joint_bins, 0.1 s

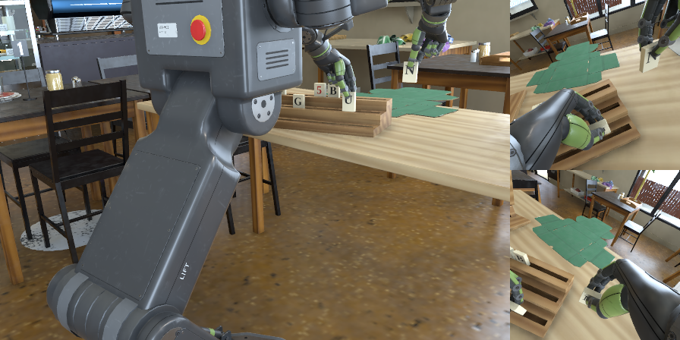R joints 106 38 -116 82 -82 35 -138, 620 -134 970, -5 34 -94, 99 15 0, 7, tips 16 36 124, 24 58 125, 7 58 125, -10 43 56, -22 42 51. L joints 65 26 -73 102 35 -76 87, 541 10 893, 5 -33 -94, -99 -15 0, 7, tips 15 -34 124, 24 -55 126, 6 -56 125, -10 -41 60, -21 -40 54. Torso joints 390. Base. Camera -651 -651 1127, 72 61 -32, 64 -77 -4

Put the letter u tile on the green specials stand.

133 129 123 139 118 127 145 0 128 128 128 128 128 128 128 128 128 128 128 128 128 128 128 133 134 132 135 136 124 125 0 128 128 128 128 128 128 128 128 128 128 128 128 128 128 127 128 128 128 128
